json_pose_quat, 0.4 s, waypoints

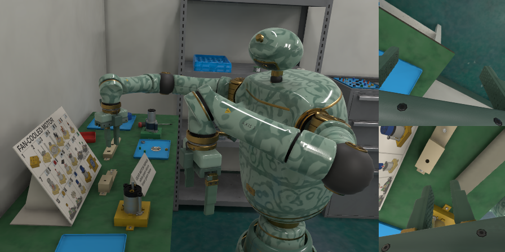R 595 -269 184, 0 0 -100, -90 -44 0, 23. L 480 287 269, 0 0 -100, 0 100 0, 110. Base. Camera 749 907 672, -34 -88 -33, -94 34 5
{"right": {"position": [0.595, -0.269, 0.184], "rotation": [0.000, 0.848, -0.531, -0.002], "gripper": 0.023}, "left": {"position": [0.480, 0.287, 0.269], "rotation": [0.000, 0.000, -1.000, 0.001], "gripper": 0.110}, "base": [0.000, 0.000, 0.000]}

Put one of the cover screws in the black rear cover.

{"right": {"position": [0.604, -0.328, 0.119], "rotation": [0.005, 0.848, -0.531, 0.002], "gripper": 0.020}}
